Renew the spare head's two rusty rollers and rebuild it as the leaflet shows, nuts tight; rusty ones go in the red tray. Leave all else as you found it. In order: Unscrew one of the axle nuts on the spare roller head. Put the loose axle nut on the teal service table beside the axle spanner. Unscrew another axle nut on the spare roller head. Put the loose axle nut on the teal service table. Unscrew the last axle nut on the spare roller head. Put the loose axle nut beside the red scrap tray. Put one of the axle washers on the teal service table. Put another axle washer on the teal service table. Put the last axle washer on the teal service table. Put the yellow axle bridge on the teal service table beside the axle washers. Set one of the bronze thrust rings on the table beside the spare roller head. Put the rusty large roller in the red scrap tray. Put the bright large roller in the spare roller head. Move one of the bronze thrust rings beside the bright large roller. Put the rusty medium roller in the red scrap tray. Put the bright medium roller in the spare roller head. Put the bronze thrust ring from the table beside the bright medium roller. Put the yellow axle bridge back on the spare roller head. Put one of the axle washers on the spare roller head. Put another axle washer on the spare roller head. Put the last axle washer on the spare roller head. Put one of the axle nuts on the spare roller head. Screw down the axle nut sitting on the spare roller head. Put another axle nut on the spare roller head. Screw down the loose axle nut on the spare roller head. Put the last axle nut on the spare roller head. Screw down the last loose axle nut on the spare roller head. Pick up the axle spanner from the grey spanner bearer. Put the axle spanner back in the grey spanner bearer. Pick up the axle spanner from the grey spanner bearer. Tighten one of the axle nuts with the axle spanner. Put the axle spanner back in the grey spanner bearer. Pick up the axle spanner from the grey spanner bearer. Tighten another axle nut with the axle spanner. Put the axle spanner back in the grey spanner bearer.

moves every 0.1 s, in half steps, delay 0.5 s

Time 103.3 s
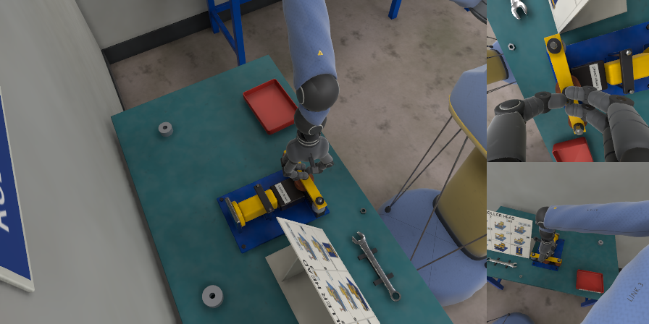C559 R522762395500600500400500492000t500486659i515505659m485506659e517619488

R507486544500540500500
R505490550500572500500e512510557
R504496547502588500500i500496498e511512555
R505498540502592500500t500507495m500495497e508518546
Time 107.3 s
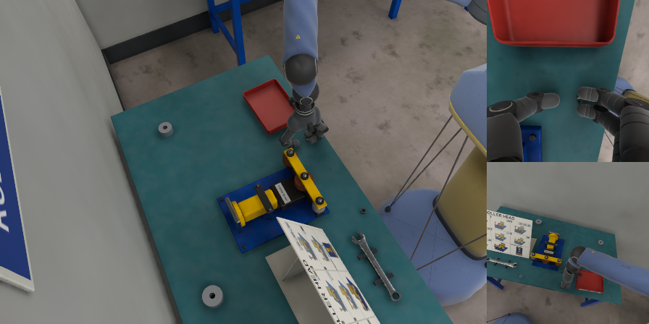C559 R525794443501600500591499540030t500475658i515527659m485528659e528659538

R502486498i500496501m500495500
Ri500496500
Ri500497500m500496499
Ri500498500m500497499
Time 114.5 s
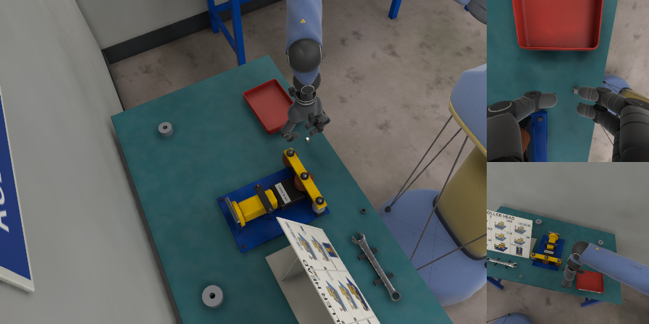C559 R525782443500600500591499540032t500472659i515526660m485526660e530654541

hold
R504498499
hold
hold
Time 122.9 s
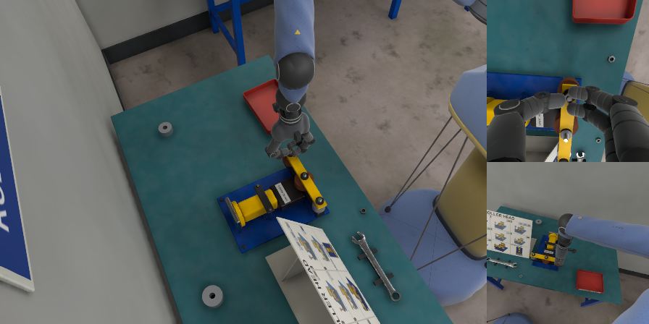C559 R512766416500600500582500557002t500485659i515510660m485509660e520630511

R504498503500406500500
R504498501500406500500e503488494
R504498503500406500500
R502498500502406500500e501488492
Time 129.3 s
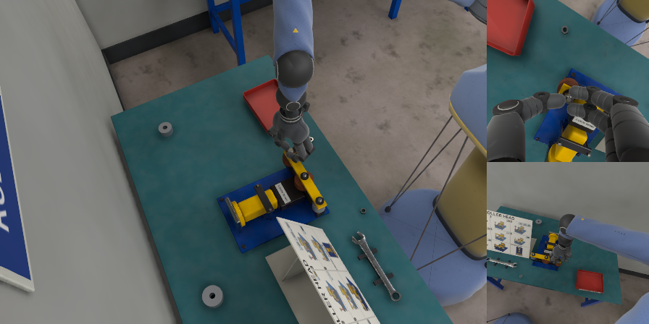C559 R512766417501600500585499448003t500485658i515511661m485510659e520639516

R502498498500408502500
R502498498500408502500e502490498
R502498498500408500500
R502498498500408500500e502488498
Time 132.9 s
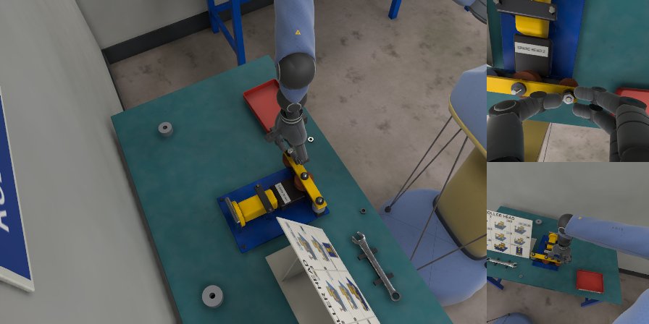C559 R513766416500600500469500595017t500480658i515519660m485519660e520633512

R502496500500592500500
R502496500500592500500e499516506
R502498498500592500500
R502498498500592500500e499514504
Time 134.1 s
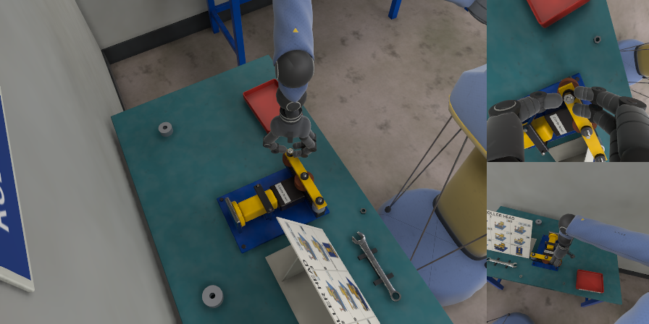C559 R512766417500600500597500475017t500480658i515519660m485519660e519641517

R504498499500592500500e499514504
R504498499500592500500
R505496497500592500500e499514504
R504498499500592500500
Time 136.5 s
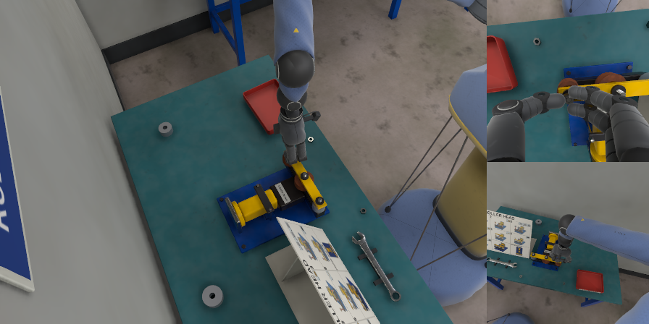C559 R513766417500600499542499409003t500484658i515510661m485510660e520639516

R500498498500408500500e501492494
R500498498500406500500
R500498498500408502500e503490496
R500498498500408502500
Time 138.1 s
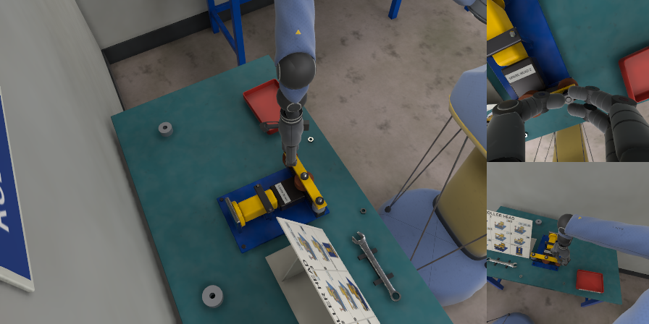C559 R513766416500600500487500599003t500484658i515509661m485510660e520631512

R504498499500408502500e503488496
R504498501500412500500t500505498i500493496
R504498499500442500500t500502499i500497498m500498499
R504498499500476500500t500499500i500501500m500501500e498516510
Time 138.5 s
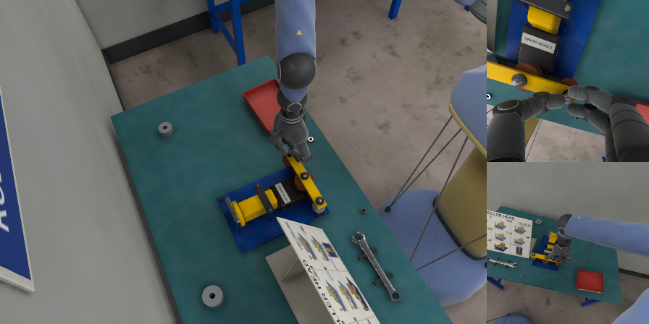C559 R513766416500600500425500566003t500484658i515509661m485510660e521627510

R504498499500492500500t500498500i500502500m500502500e496530513
R502498498t500496500i500503500m500504500e496528513
R502498498500498500500t500495500i500505500m500505500e498518512
Rt500495500i500509499m500508500
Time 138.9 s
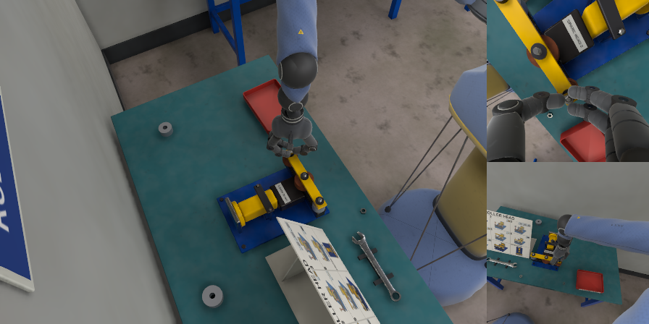C559 R513766416500600500401500512003t500484658i515509661m485510660e521624509

Rt500498500i500507499m500506500
Rt500501500
R502498498500506500500
R502498498500536500500
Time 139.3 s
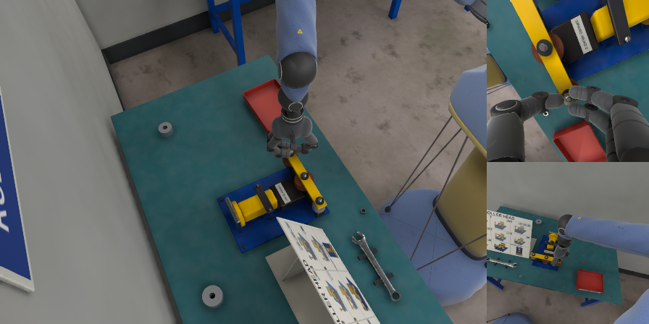C559 R513766416500600500400500507010t500481658i515512661m485513660e521628511

R502498498500572500500
R502496498500588500500e499514508
R500496498500590500500
R501498496500592500500
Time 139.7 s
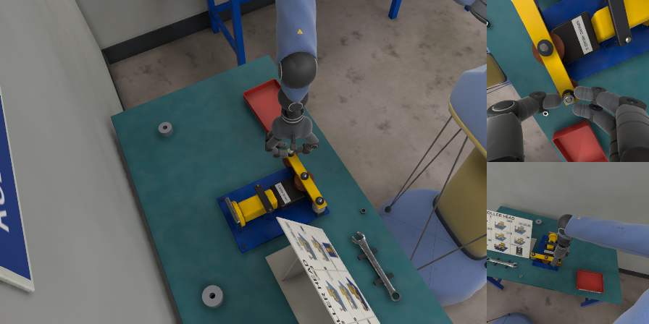C559 R513766416500600500400500509017t500479658i515519660m485519660e521629511

R502500498500592500500e497518504
R500498498502592500500
R500496498500592500500
R502496500500590500500e500516510
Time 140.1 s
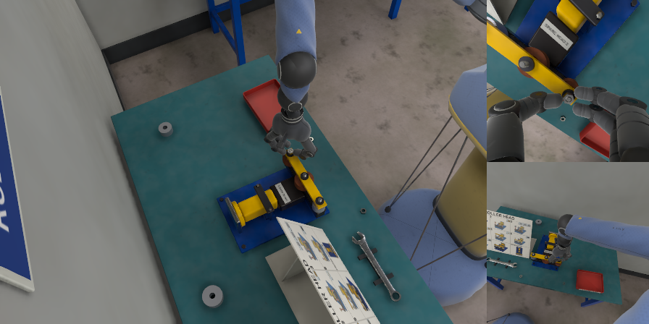C559 R513766416500600500424500565017t500480658i515519660m485519660e520631512

R502498500500590500500
R500496498500592500500e499514506
R500498500500592500500
R502498500500592500500
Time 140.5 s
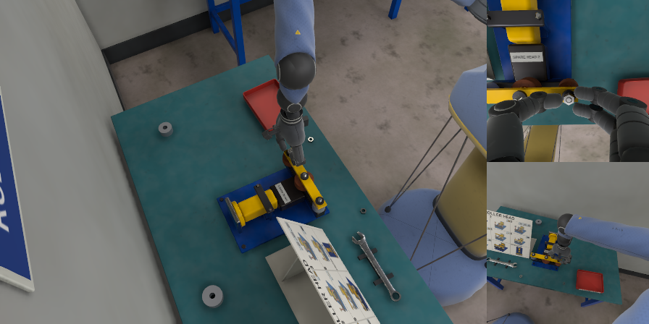C559 R512766416500600500485500599017t500480658i515519660m485519660e520635513

R502498500500592500500e501512508
R502496500500590500500
R502496498500590500500
R504498501502592500500e499514508
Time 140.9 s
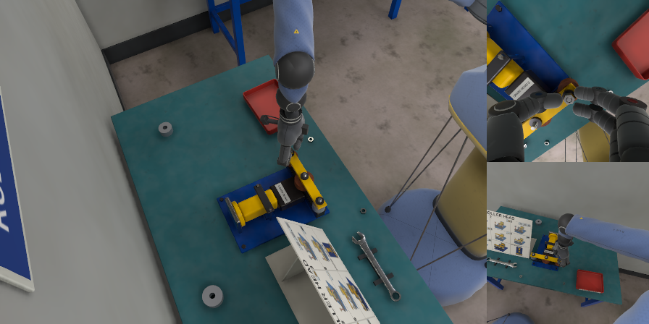C559 R512766416500600500552500585017t500480658i515519660m485519660e520637515

R504498501502592500500
R504498499500590500500
R504498501500590500500e501514508
R504496501500592500500
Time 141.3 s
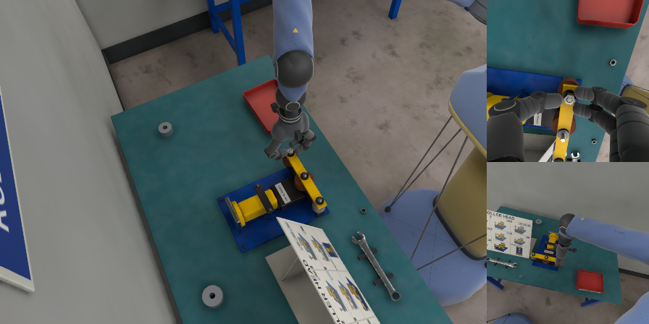C559 R512766416500600499595500531017t500480658i515519660m485519660e519640516

R504496499500592500500e501512508
R504498499500592500500
R504498499500590500500e501514508
R504498499500590500500
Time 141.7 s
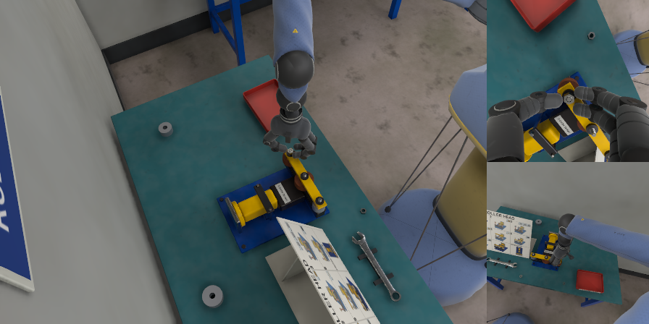C559 R512766417500600500593500462017t500480658i515519660m485519660e519642517

R504496499500592500500e501512508
R504498499500592500500
R503498496500592500500e499514506
R503498496500590500500
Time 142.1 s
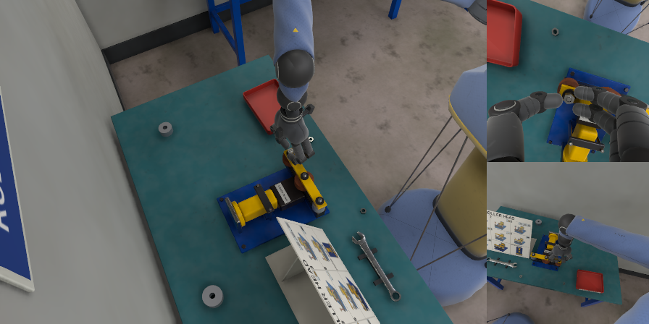C559 R513766417500600500546500411017t500480658i515519660m485519660e519645518

R505498497500586500500t500504501i500496500m500496500e501506508
R504498499500558500500t500506501i500495500m500495500
R502496498500524500500t500505500i500495500m500495500e502488498
R502496498500506500500t500499500i500495500m500495500e504478501
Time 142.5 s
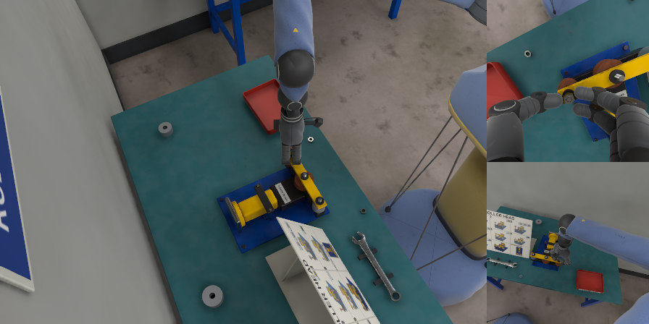C559 R513766417500600500476500403017t500480658i515519660m485519660e519647518

R502496498500502500500i500495500m500495500e504482501
R502498498500504500500i500495500m500495500e502494500
R502498498500500500500i500495500m500495500
R502498500500466500500t500502499i500499499m500499499
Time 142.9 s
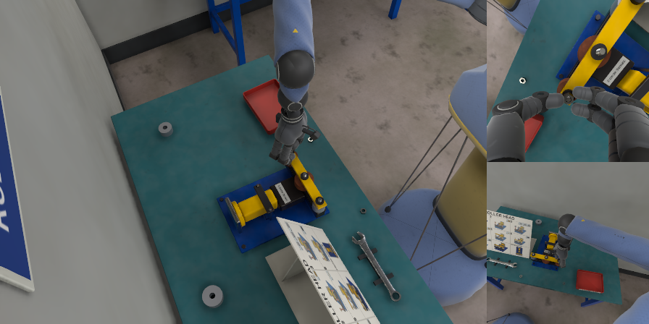C559 R513766417500600500437500422009t500484659i515515660m485515660e519646518

R504498501500428500500t500505498i500498498m500497498e503494507
R504498501500412500500t500506498i500497498m500497498
R502496500500408500500t500506497i500495497
R502496500500408502500i500494497m500495498e504492503
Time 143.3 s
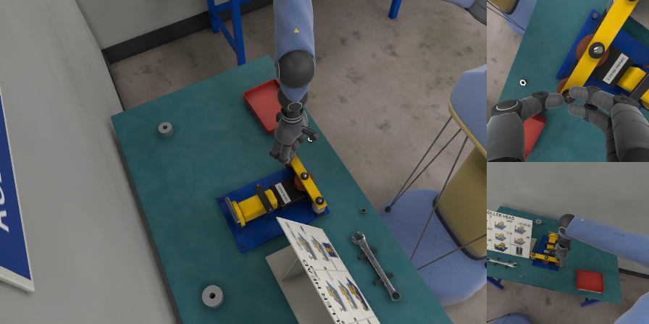C559 R513766416500600500436500423006t500482659i515510660m485510661e519643517

R502496500500410502500t500506497m500495497
R500496500500408500500t500506497i500493496m500494496e502492498
R500498500500408500500
R500498498500408502500t500507497i500492496m500493496e501492494
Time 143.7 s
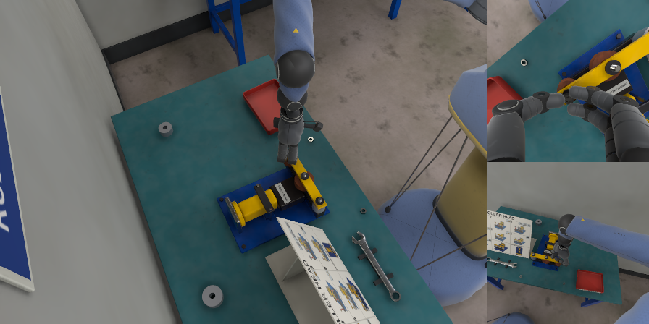C559 R513766417501600500493500400004t500484658i515511660m485510660e519642517

R500496498502408502500
R500496498502410500500e498508502
R500498498500412500500
R502498498500412500500e501498504
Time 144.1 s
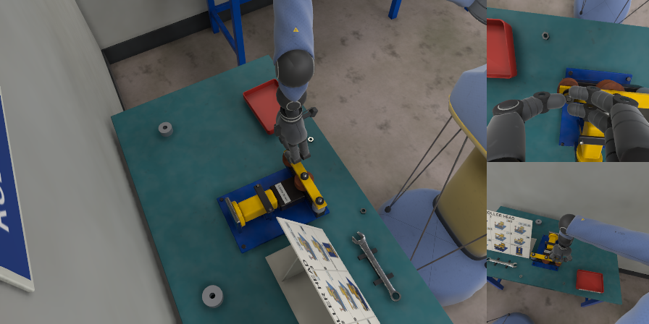C559 R512766417501600499559499419003t500485658i515511660m485510660e520639517

R502498498500410502500
R502498498500408502500e502490498
R502498498500408500500
R502498498500408500500
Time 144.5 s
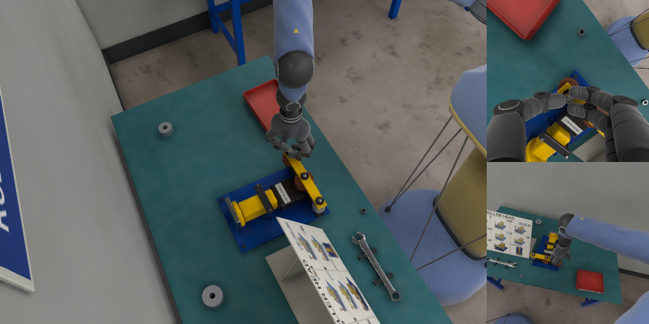C559 R512766416501600500597499476003t500485658i515511661m485510660e520639516

R502498498500408500500e501490494
R502498498500408500500
R502498498500408502500e502490498
R502498498500410502500
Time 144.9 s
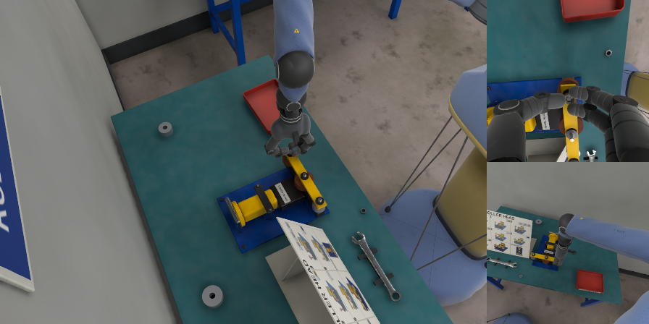C559 R512766416500600500590500544003t500485658i515511661m485510660e520636514

R502498498500408500500e502490498
R502498498500408500500
R502498498500408500500e502488498
R502498498500408500500
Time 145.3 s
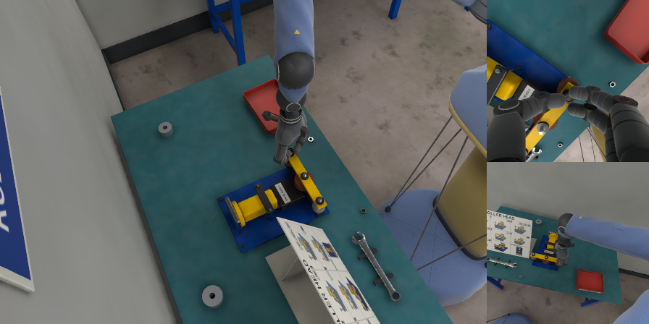C559 R512766416500600500539500592003t500485658i515511661m485510660e520633513

R502498498500408500500e502490498
R502498500500410500500
R502498500500410500500e504486501
R502498500500408500500
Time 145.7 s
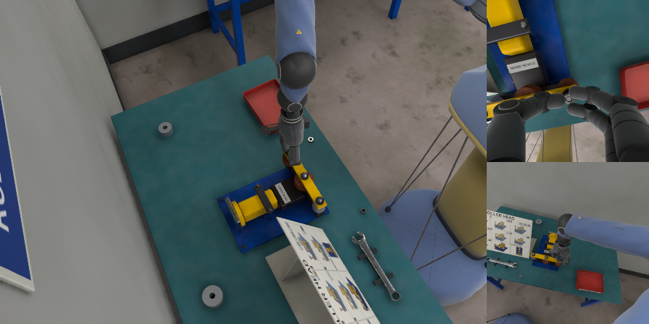C559 R513766416500600500470500595003t500485658i515511661m485510660e520630511

R504498499500410500500t500505498i500493496m500494497
R502498498500438500500t500502499i500497498m500498499
R502498498500474500500t500499500i500501500m500501500e498514510
R502498498500492500500t500498500i500502500m500502500e497522516
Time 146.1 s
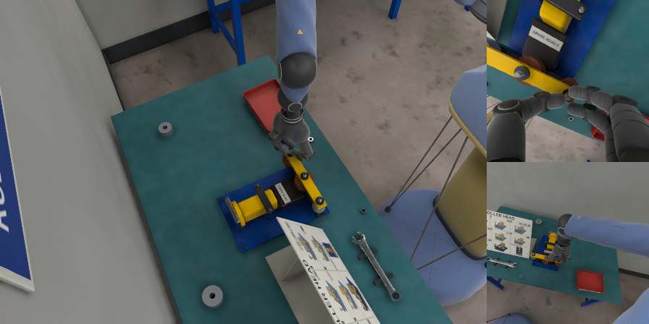C559 R513765416500600500415500553003t500485658i515510661m485510660e521627510

R502498498500496500500t500497500i500504500m500504500e496526511
Rt500496500i500505500m500505500e496520510
Rt500494501i500508500m500508500
Rt500497500i500506500m500507500
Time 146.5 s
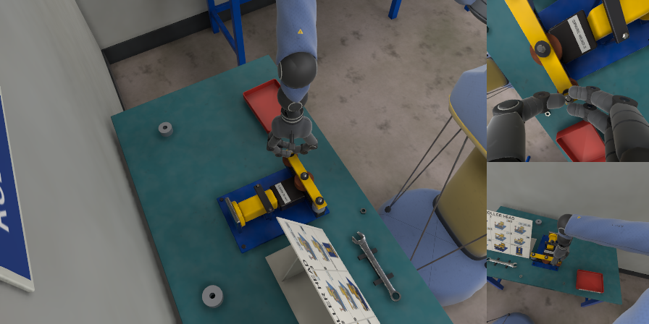C559 R513765416500600500400500510004t500484658i515510661m485510660e521626510

Rt500499500
R504496499500502500500t500501500m500502500
R502498498500532500500
R502498498500570502500t500501500i500500499
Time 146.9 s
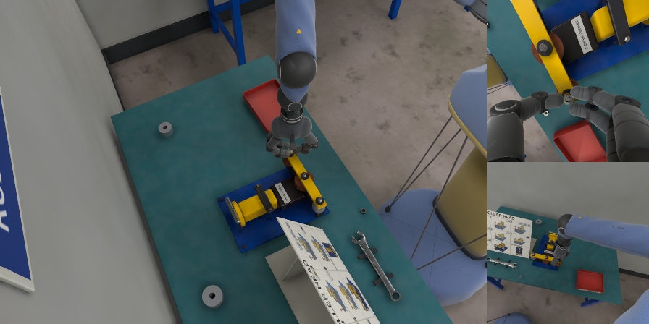C559 R513766416500600500400500508013t500480659i515515661m485515660e521629511

R502498498500588500500e499516508
R503498496500590500500
R501498496500590500500
R500498498500592500500e499516508
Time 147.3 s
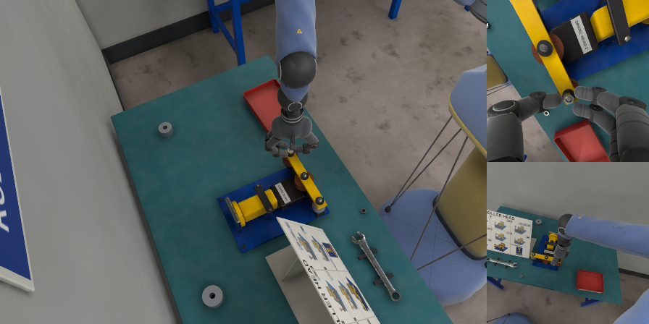C559 R513766416500600500402500518018t500479659i515519661m485519660e520630512

R500498500500592500500
R502498498500592500500
R502498498500592500500e499516506
R500496500502590500500
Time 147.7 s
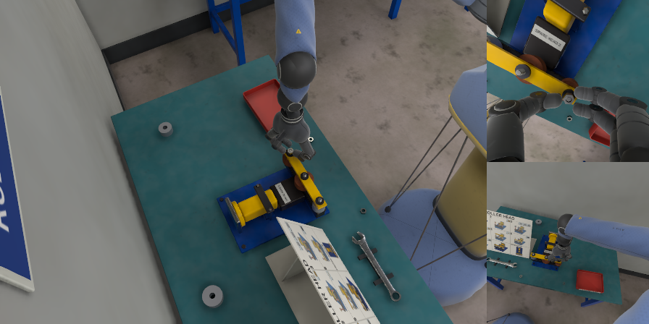C559 R513766416500600500435500576017t500479659i515519660m485519660e520633513

R500496500502590500500
R502498498500592500500e499516506
R502500498500592500500
R502498500500592500500
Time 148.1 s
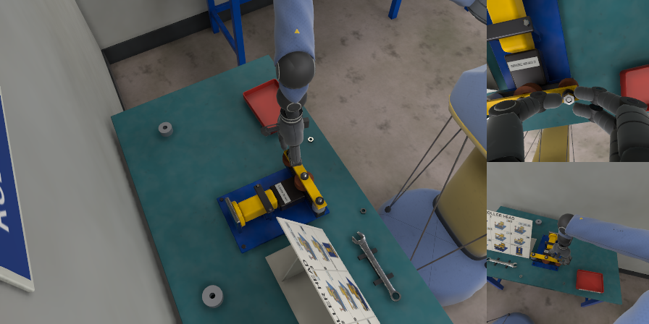C559 R513766416500600500501500600017t500479659i515519660m485519660e520636514

R502498500500592500500e501516508
R502498500500590500500
R504498501500590500500e501514506
R504498501500592500500
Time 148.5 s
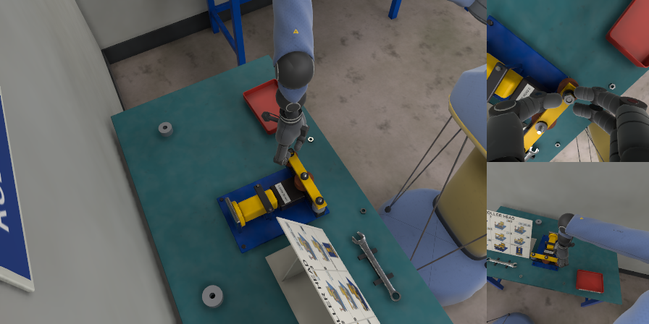C559 R512766416501600500565500576017t500479659i515519660m485519660e519639515

R504496501500592500500
R504498501500592500500e501512506
R504498499502590500500
R504498499500590500500
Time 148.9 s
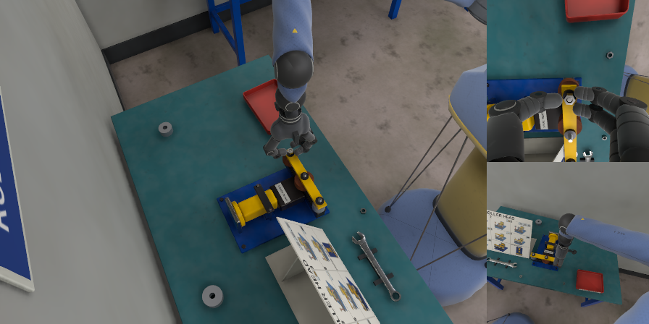C559 R512766416501600500599500515017t500479659i515519660m485519660e519641517

R504498499500592500500e501514508
R504498499500592500500
R502496498500592500500
R504498499500592500500e501512508
